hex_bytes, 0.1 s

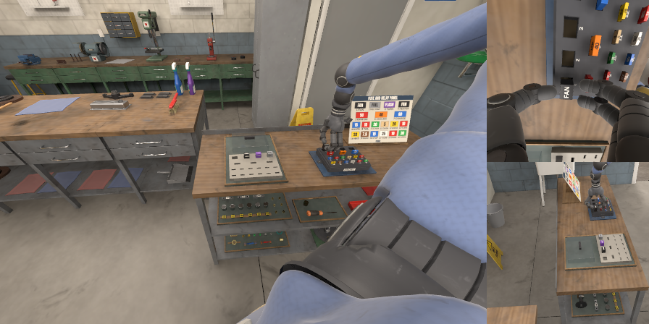R 435 536 753, 1 100 -4, 10 -4 -99, 34, tips 0 -29 158, 15 27 160, -15 27 160. Base. Head -37 40. Camera 611, 0 65 76, 100 0 0

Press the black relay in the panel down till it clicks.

7FF8407D37DD7FA81DC55800800800800800800800800800800800800800800
